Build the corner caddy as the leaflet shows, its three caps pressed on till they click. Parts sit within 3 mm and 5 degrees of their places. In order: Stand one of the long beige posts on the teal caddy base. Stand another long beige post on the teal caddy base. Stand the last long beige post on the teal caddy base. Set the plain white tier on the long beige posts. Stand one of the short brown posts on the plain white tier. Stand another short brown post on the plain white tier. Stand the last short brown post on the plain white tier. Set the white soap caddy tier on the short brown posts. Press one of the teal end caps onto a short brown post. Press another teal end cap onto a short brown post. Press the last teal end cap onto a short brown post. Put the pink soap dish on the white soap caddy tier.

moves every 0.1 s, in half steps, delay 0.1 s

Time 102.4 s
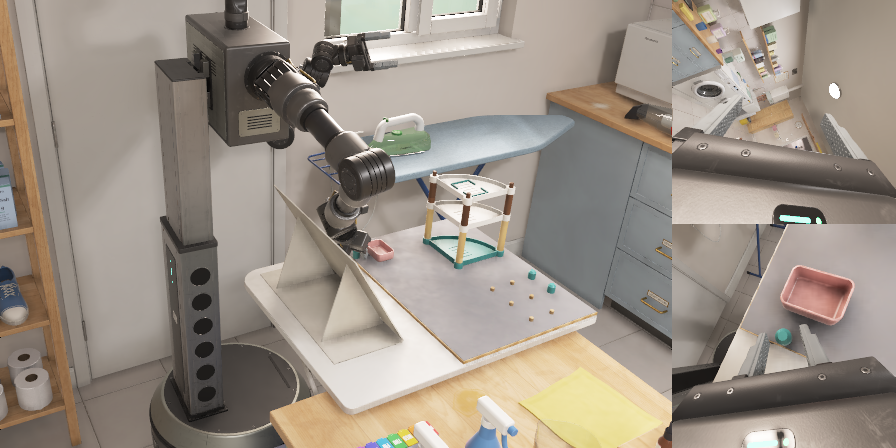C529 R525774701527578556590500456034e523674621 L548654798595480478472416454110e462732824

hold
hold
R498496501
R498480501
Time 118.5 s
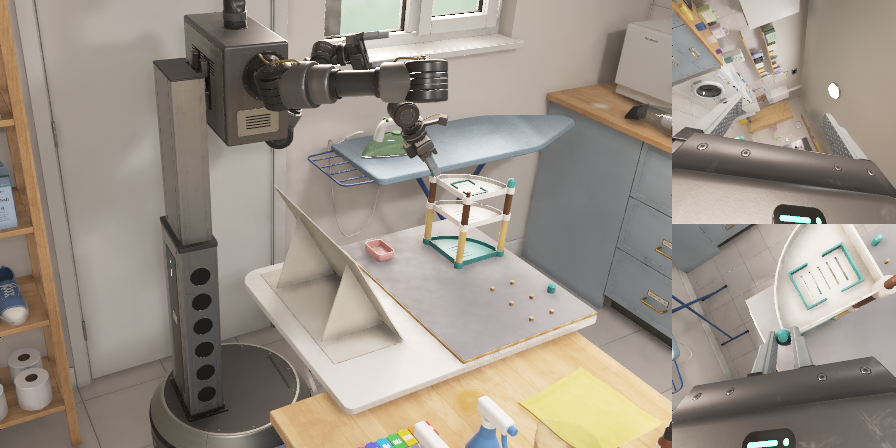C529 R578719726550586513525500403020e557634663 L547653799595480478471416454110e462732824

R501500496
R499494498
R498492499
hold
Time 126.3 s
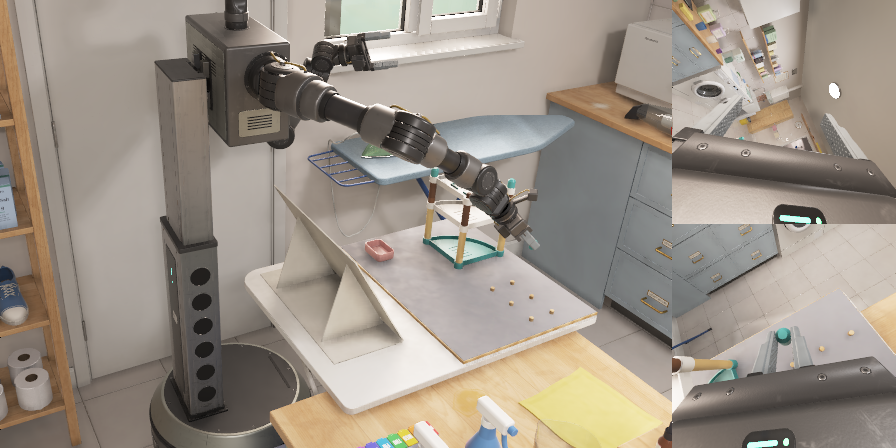C529 R636740675568572516523500403020e543657637 L548654798595480478472416454110e462732825

R433414540500484500500
R431412541501484502500
R430412539501482502500
R428414540501482502500
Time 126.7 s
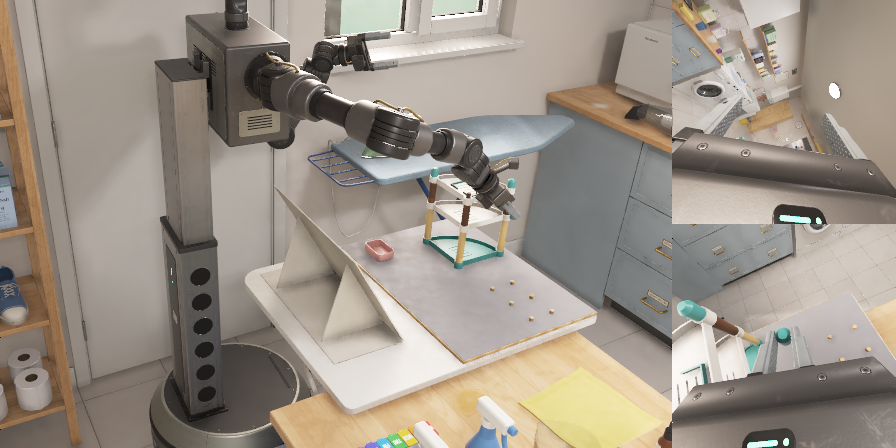C529 R622723683566572524534500406020e533651626 L548654798595480478472416454110e462732825

R427426542501484502500
R427438542500484500500
R438464537500486500500
R452488529501490502500
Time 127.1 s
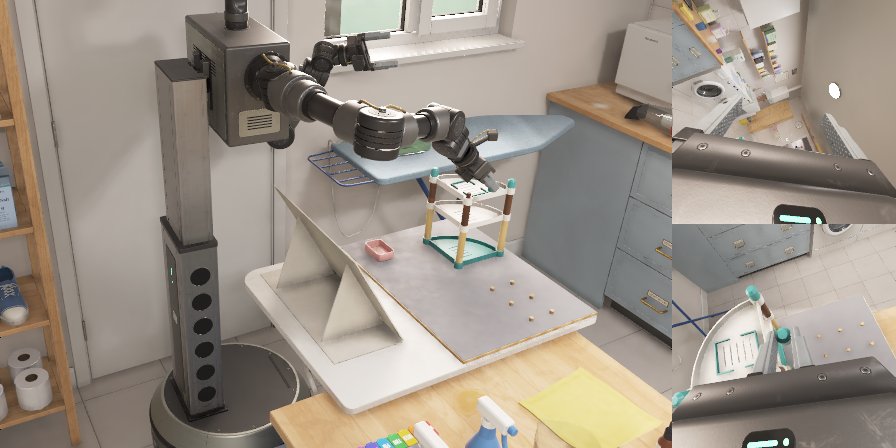C529 R608710691563571531544500410020e527650621 L548653798595480478472416454110e462732825

R473502516501494502500
R489504505
hold
R500502500
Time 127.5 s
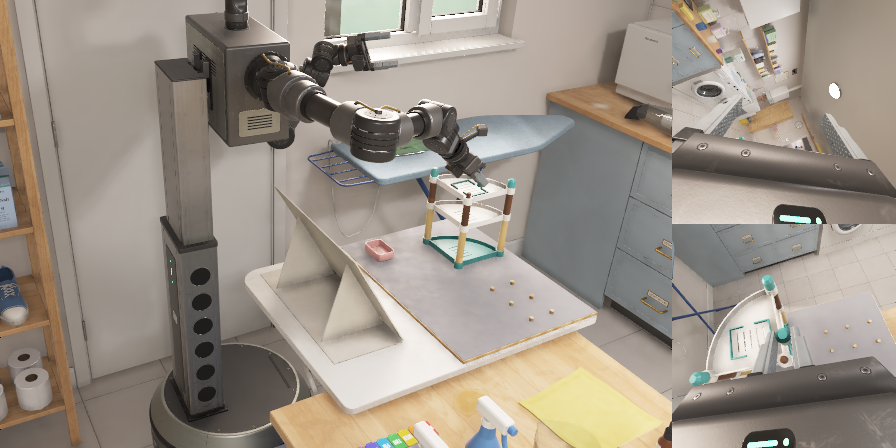C529 R604710693562572533547500412020e526650620 L549654798595480478472416453110e462732825

hold
R496500501
R483504499
R470508498
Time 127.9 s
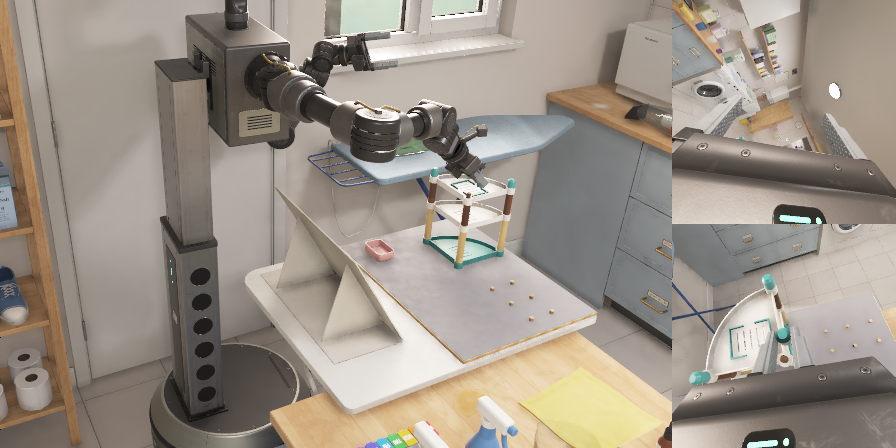C529 R603711693562572533547500412020e525651620 L548654798595480478472416454110e462732825

R464512498
R468512499
R479516498498500501500
R492518500
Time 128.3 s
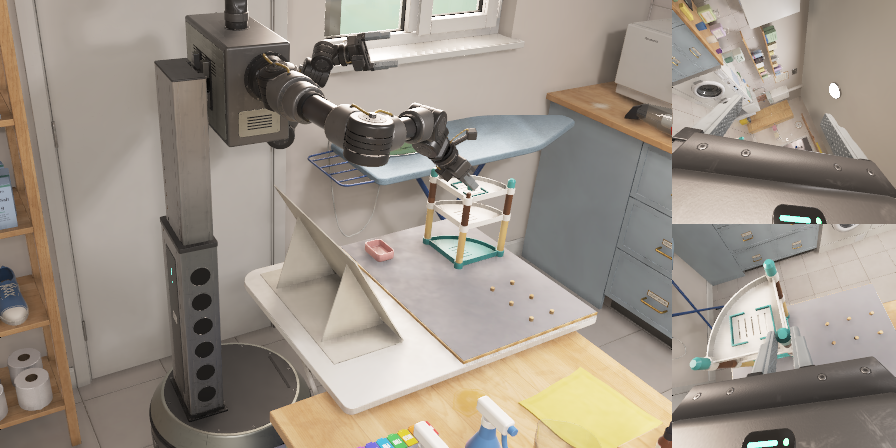C529 R597713692562572532546500411020e522652617 L548653798595480478472416453110e462732825

R501518502
R502516501
R500516500
R498518501
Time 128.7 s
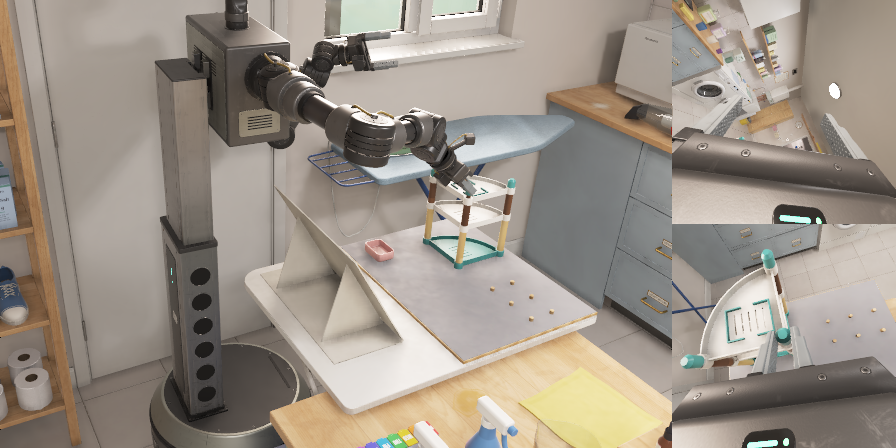C529 R597717693561572532546500411020e523652618 L549654798595480478472416454110e462732825

R500520500
R502520501
R502524499
R502528499
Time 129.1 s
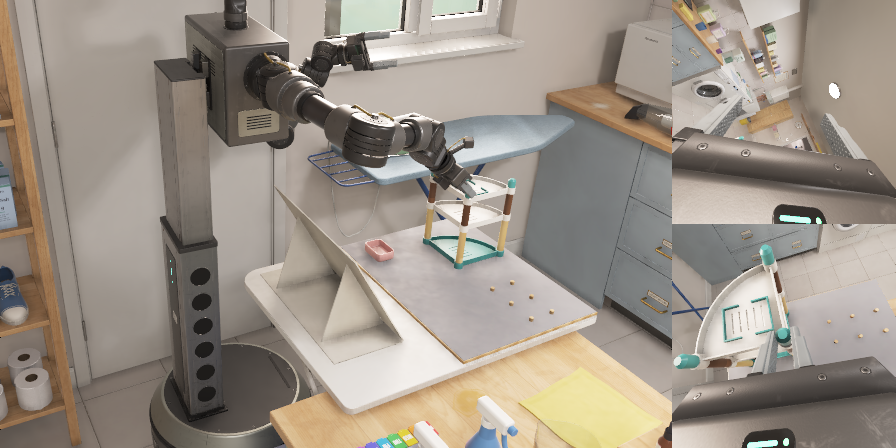C529 R597719693563571532546499411020e523653618 L548653799595480478471416454110e462732824

R504528499499500504500
R503526497
R501516496
R499508496
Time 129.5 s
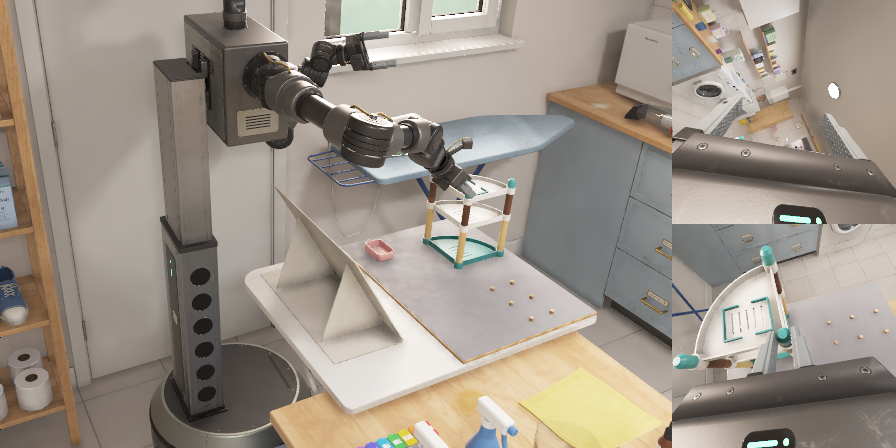C529 R597719693563570533546500411020e522653618 L548653799595480478472416454110e462732824

R499500498
R499494498
hold
hold
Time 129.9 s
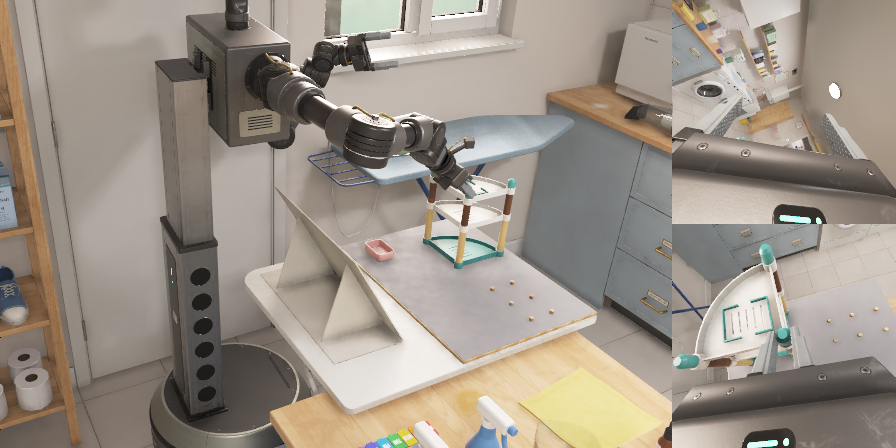C529 R597718692561572532546500411020e522653618 L549654798595480478472416453110e462732825

hold
hold
hold
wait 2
R498498499
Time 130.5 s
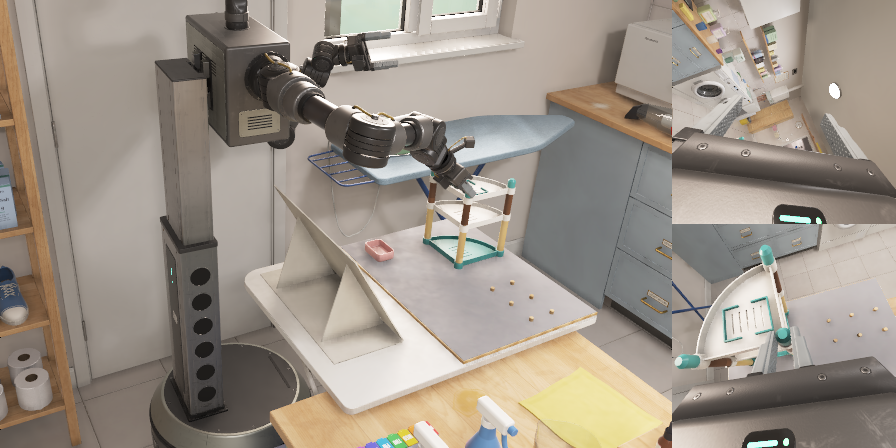C529 R597718692562572532546500411020e522653618 L549654798595480478472416453110e462732825

hold
hold
hold
R498502501
R498506501500500500520
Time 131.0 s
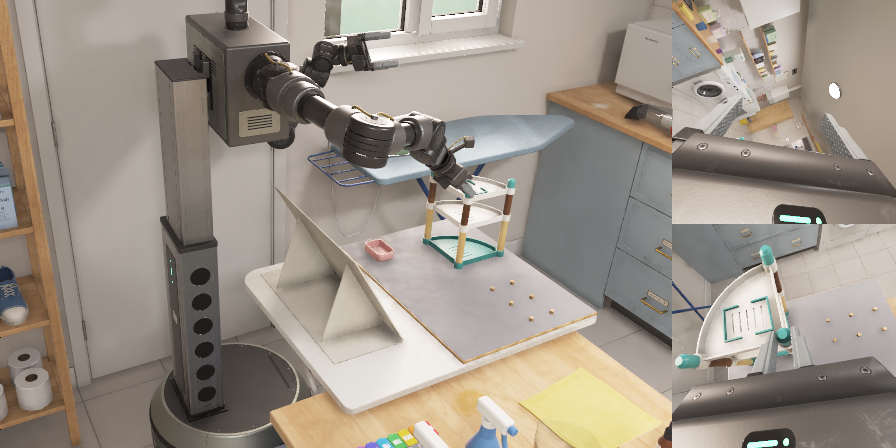C529 R597718692562572532546500411020e522653618 L548654798595480478472416454110e462732825

hold
hold
hold
R498496501
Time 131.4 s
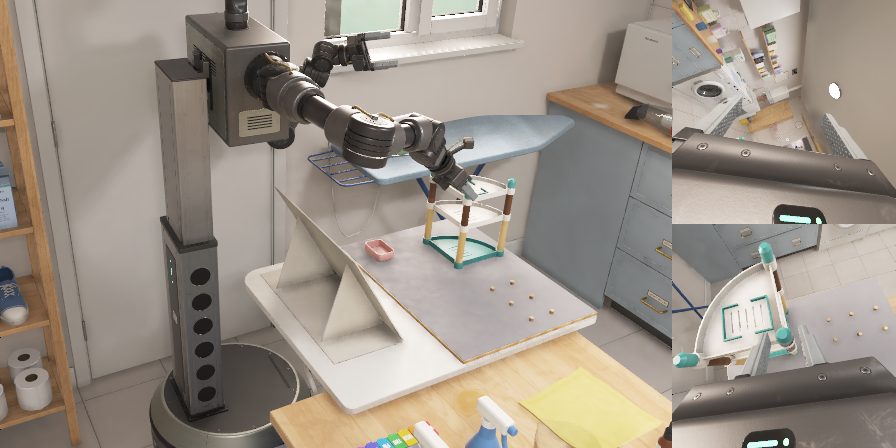C529 R596719692562572532546500411040e522653618 L548654798595480478472416453110e462732825

R491486498
R476478497499500502540
R451500502495500510540
R428532511492500517540
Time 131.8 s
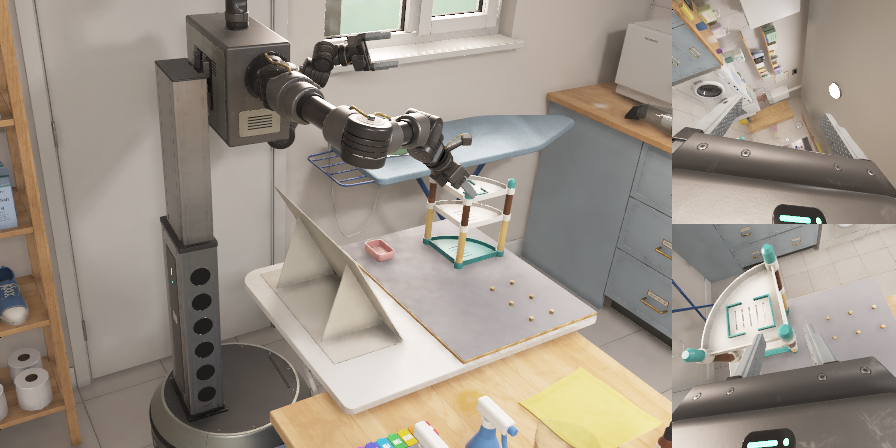C529 R591717692560574531546500411068e521653616 L548653798595480478472416453110e462732825

R420562519489498520534
R421580521487498520500
R421588523488498522500
R419588523490498522500
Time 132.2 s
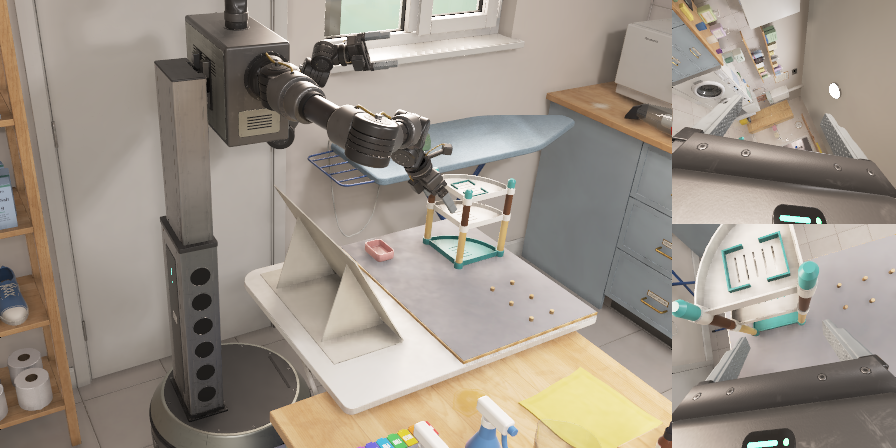C529 R575732696548584525547499412102e526653620 L548654798596480478472416454110e462732825

R419584523490498522500
R419584523490498522500e558514548
R419584522488498522500e563518559
R419580523488498522500e565524566
